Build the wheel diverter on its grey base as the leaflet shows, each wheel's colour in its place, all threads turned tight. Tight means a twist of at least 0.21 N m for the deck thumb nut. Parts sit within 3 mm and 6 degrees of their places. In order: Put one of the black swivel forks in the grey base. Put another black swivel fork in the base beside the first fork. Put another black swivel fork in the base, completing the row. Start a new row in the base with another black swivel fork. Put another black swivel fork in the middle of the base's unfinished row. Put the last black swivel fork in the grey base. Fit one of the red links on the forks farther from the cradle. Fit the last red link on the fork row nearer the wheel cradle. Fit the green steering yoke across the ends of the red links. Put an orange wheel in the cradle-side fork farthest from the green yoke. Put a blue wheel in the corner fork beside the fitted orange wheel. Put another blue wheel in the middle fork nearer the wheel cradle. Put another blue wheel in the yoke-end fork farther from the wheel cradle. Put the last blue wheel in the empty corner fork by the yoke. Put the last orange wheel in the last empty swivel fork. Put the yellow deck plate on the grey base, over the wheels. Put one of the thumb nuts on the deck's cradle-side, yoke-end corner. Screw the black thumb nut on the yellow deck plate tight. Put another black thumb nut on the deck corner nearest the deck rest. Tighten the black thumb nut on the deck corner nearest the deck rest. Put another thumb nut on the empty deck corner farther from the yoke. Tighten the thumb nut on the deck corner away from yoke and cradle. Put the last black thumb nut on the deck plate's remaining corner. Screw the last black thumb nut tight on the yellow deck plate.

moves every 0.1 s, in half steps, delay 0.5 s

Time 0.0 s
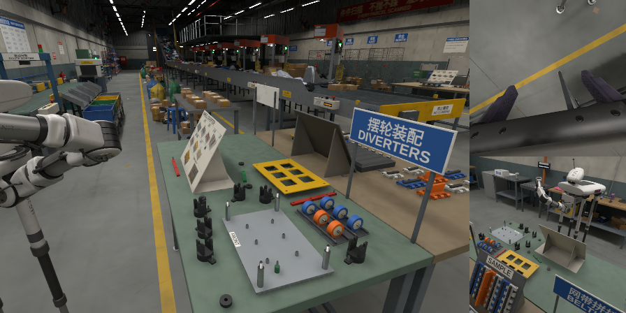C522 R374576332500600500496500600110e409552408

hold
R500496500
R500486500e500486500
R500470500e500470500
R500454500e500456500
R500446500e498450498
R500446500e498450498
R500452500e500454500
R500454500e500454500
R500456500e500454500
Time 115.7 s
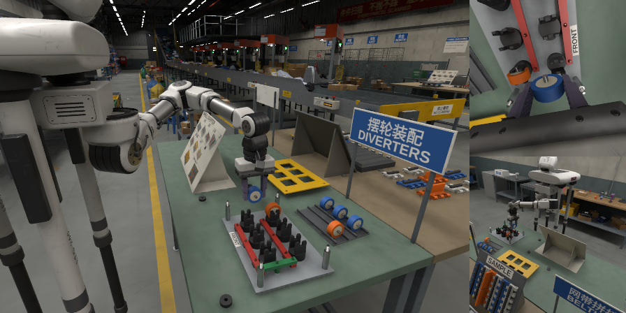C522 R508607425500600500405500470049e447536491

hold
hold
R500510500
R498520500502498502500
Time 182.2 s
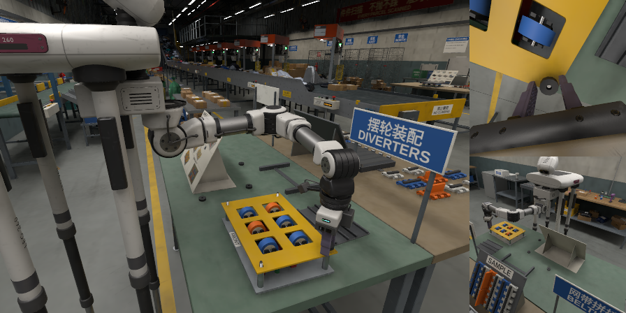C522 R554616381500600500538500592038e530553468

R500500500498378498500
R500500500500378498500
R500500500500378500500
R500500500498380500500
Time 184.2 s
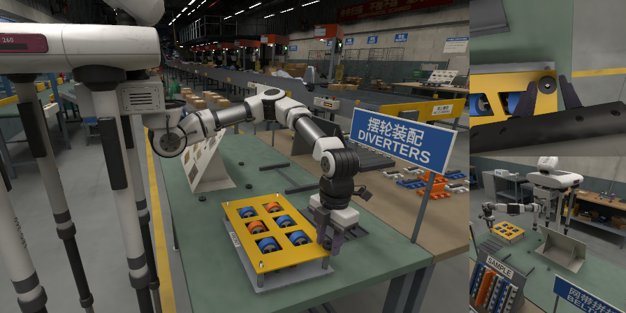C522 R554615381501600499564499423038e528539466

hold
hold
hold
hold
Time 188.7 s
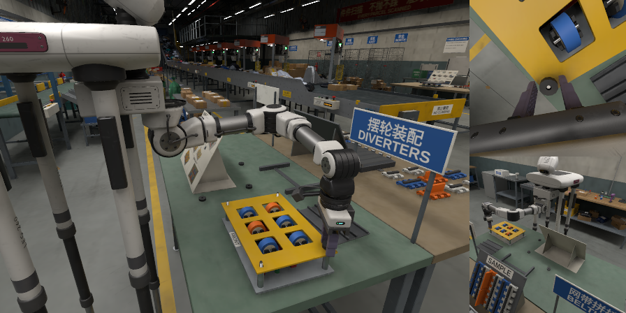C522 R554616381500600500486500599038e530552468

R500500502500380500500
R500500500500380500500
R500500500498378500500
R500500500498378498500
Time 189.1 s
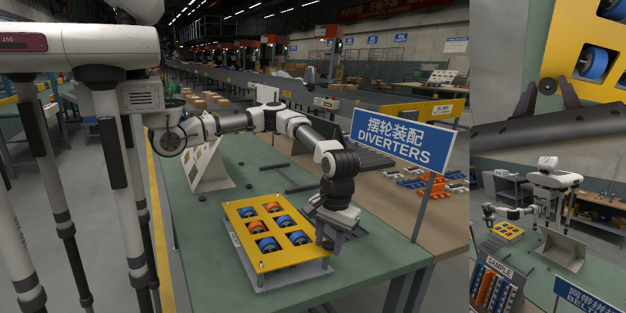C522 R554616381500600500417501555038e530550468

R500500500500378500500
R500500500500380500500
R500500500498380500500
R500498500498378498500
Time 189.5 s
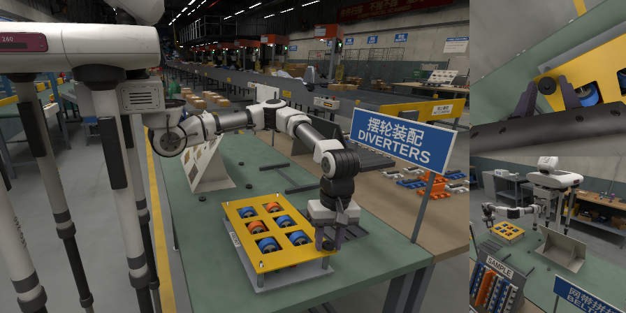C522 R554616381500600500403500474038e529548468

R500498500500378500500
R500500500500380500500
R500502500500380500500
R500500500498378500500
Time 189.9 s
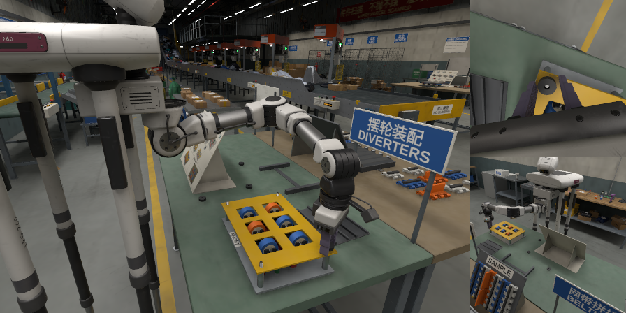C522 R554616381500600500455500411038e529545467

R500500500498378500500
R500500500500378500500
R500500500500388500462
R500500500500426500500
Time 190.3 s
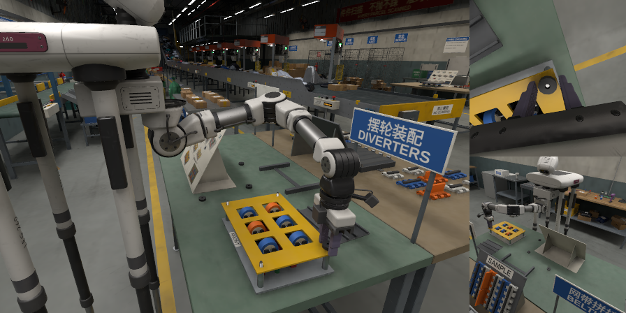C522 R554616381501600500537500407038e529542467

hold
R500500500500494500500
hold
hold
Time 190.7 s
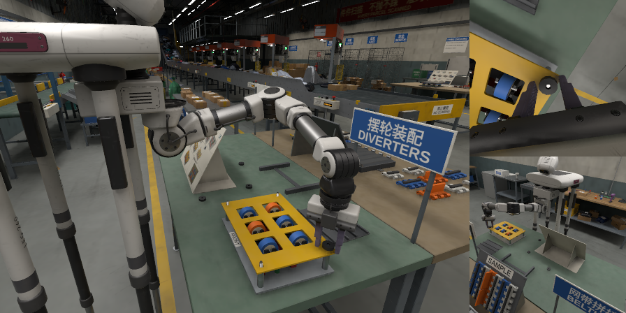C522 R554616381500600499596499472038e528538466

hold
hold
R498500500500548500500
R498500500502596500500
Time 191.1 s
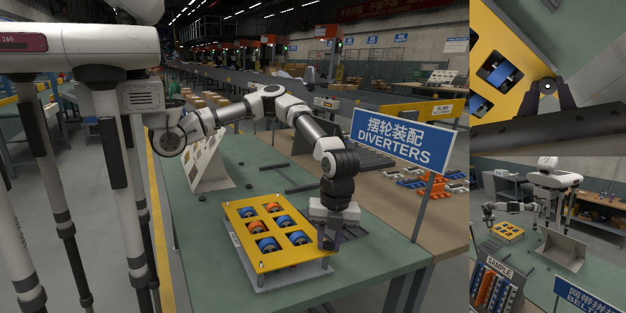C522 R554616381501600499598499478028e528537465

R498500500502620500500
R498500500500622500500
R498500500500622502500
R498500500502624502500e504528504
R498500500502622500500
R498500500502622500500
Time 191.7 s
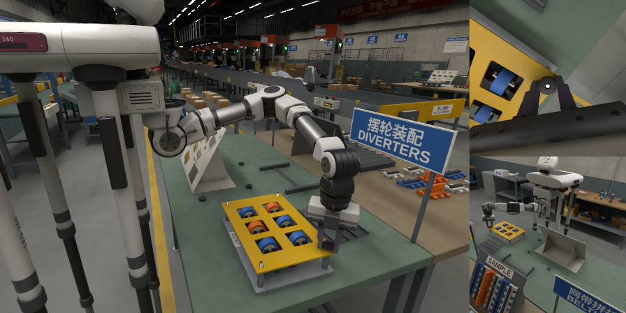C522 R554616381501600500581499441028e528539466

R498500500502622500500
R498500498502622502500
R498500498502622500500
R498500498502622500500
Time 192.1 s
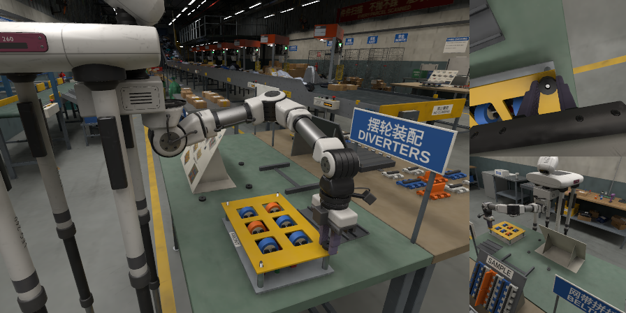C522 R554616381501600499509499400028e529544467

R498500498502622500500
R498500498502620500500
R498500498500622500500
R498500498500622500500
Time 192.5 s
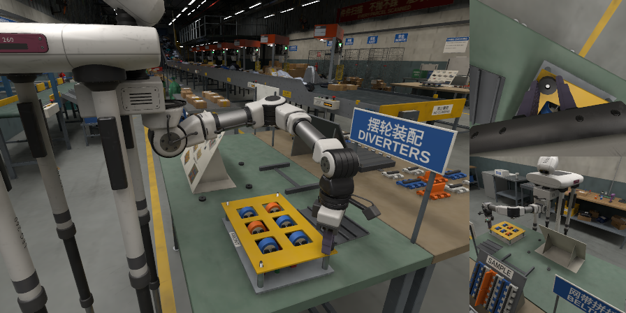C522 R554616381500600499424500435028e529546468

R498500498500622500500
R498500498500622500500e502518500
R498500498502622502500
R498500498502622502500
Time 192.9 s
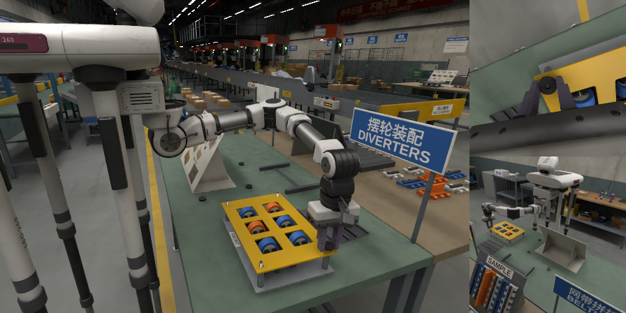C522 R555616382501600500400501502028e529549468

R498500498502622500500
R498500498502620500500
R496500498502620502500
R496500498502622502500
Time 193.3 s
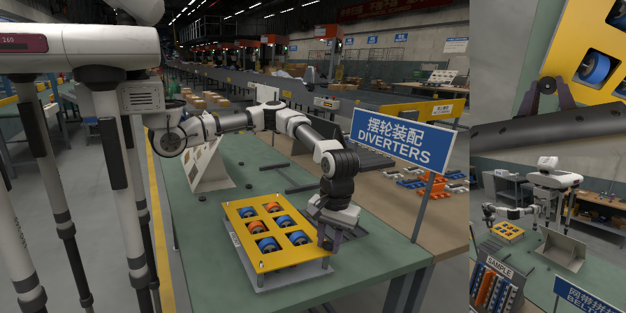C522 R555616382501600499436501577028e530551468

R496500498502622500500
R498500498502614500510
R498500498502576500500e502508496
hold
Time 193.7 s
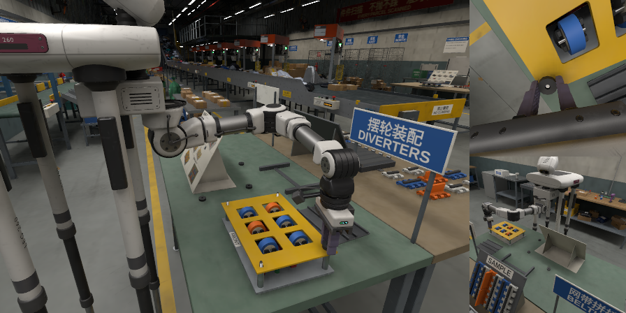C522 R555616381501600499514501599028e530553468

hold
hold
hold
R500500500500492500500
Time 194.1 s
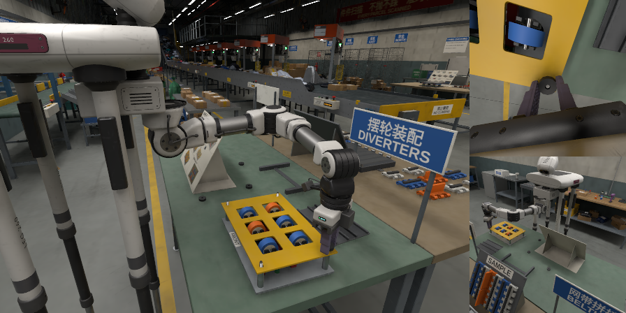C522 R555616381500600499581500558028e530554468

R500500500500454500500
R500500500498410500500
R500500500498384500500
R500500502500378500500
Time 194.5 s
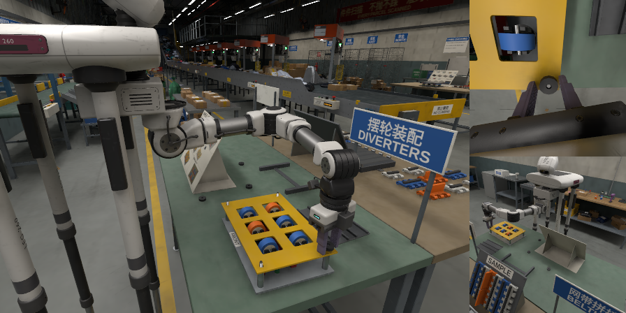C522 R554616381501600500585500553038e530554468

R500500502500378500500
R500500500500378500500
R500500500498380500500
R500500500498380500500
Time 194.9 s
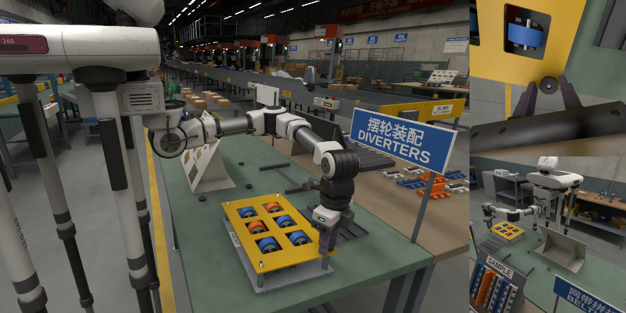C522 R554616381500600499548500588038e530553468

R500500500500378500500
R500500500500378500500e500496500
R500500500500380498500
R500500502498380498500
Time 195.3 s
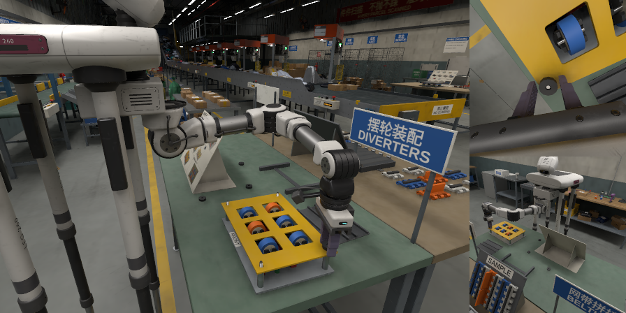C522 R554616381500600500466500594038e530551468

R500500500498378500500
R500500500498378500500
R500500500500378500500
R500500500500380500500
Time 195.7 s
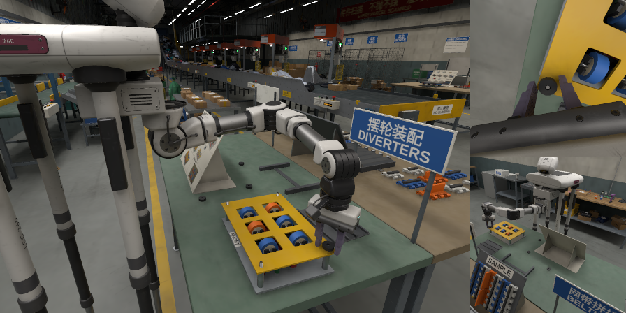C522 R554616381500600500411500546038e530550468

R500500500500380500500
R500500500498378500500
R500500500498378498500
R500500500500378500500
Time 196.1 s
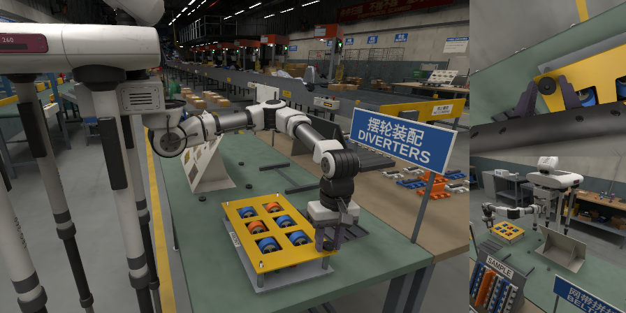C522 R554616381501600499407500464038e529548468

R500500500500380500500
R500500500500380500500
R500498500500380498500
R500498500498378500500
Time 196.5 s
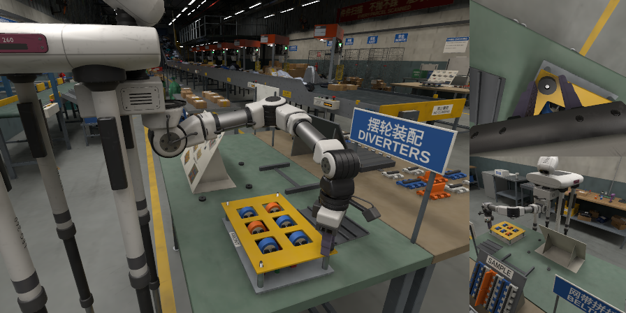C522 R554616381501600499475499403038e529545468

R500500500498378500500
R500500500500386500462
R500500498500426500500
R500500500500470500500
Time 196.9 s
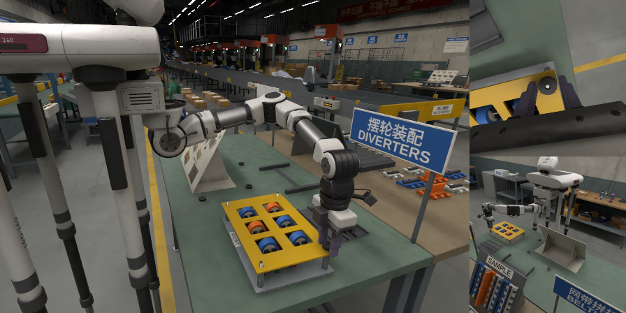C522 R554616381500600500546500411038e529541466

R500500502500494500500
hold
hold
hold
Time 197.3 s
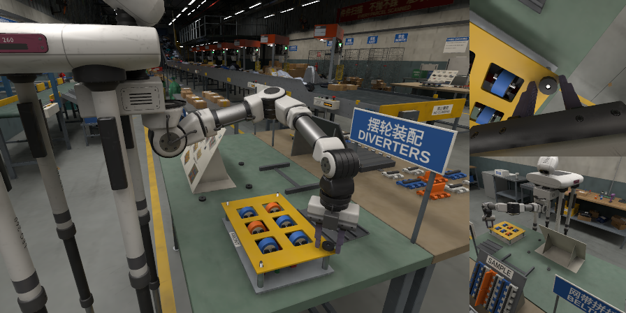C522 R554616381500600500596500472038e528538465

hold
R498500502500548500500
R498500502502596500500
R498500502502622500500
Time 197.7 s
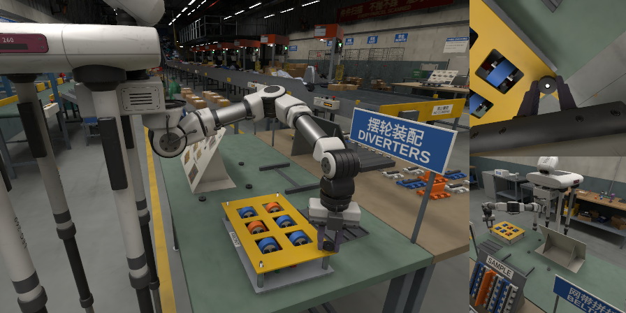C522 R554616381501600499598499478028e528537465

R498500502502622500500
R500500502502622502500
R500500502502622502500e504526504
R500500500502622500500
R500500500502620500500
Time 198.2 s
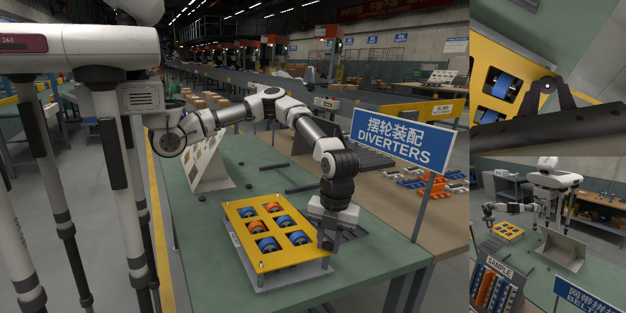C522 R554616381501600500574499433028e528540466

R500500500502620500500
R500500500502622500500
R500500498502622500500
R500500498500622500500
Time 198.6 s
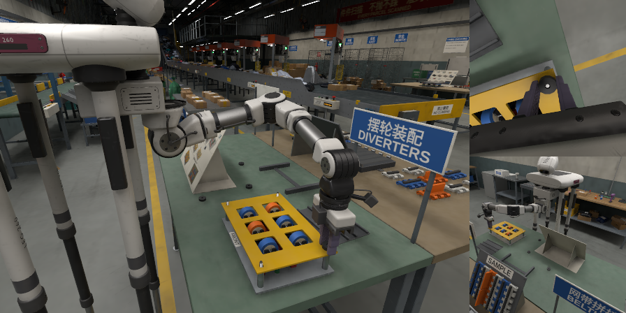C522 R554616381501600499488499401028e529544467

R500500498500622500500
R500500496500622500500
R498500496500622500500
R498500496500622500500
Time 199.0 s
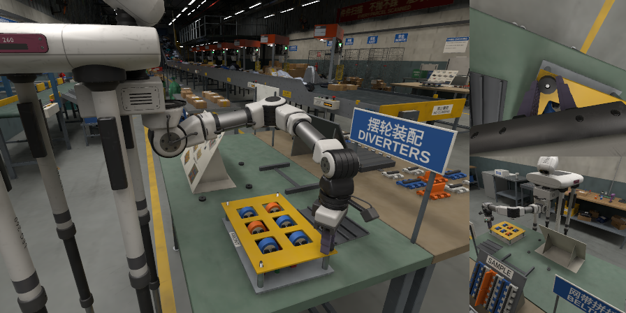C522 R554616382500600500424500435028e529547468

R498500496500622500500e502518500
R498502496500622500500
R496502496500622502500
R496502496502622502500
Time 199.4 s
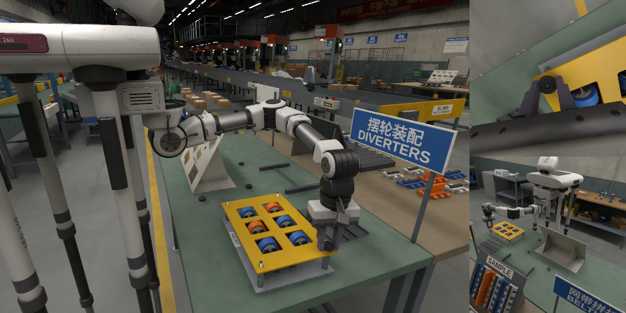C522 R555616382501600500401501513028e529549468

R496502496502622502500
R496502496502622502500
R496502498502622502500
R496502498502622502500
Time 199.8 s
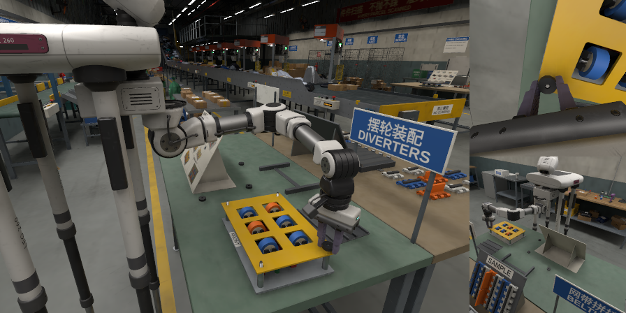C522 R555616382501600499444501583028e530552469

R496502498502620500500
R496502498502614500510
R496502498500576500500
hold
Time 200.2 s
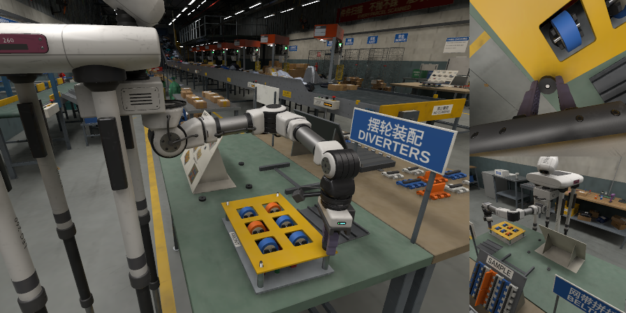C522 R555616381501600499536500593028e530553468

hold
hold
R500500502
R500500502502492500500
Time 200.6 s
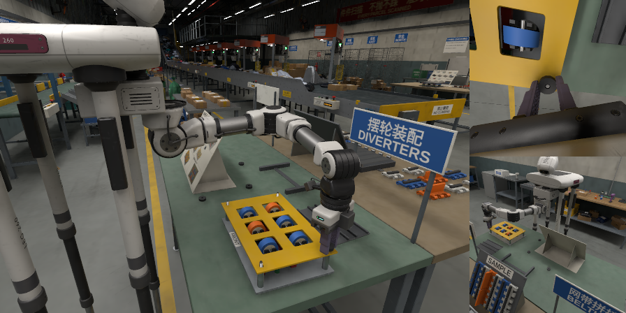C522 R555616381501600499584500555028e530554468

R500500500500456500500e500502500
R500500500500416500500
R500500500498394500500
R500500500500388500500
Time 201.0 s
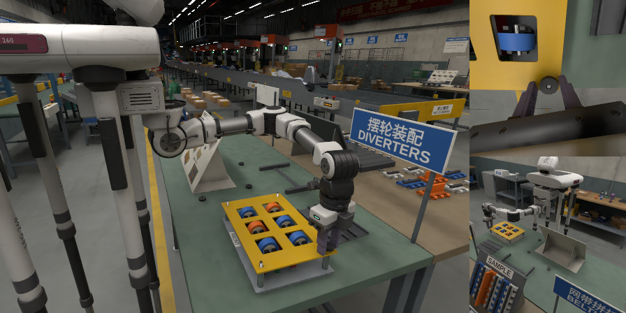C522 R554616381501600499585500553038e530554468

R500500500500388500500
R500500500500388500500
R500500500498388500500
R500500500498386500500
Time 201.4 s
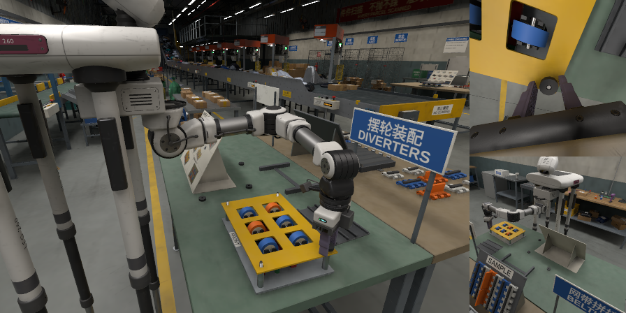C522 R554616381501600500551500586038e530554468

R500500500498386500500
R500500500500388500500e500498500
R500500502500388500500
R500500500500388500500
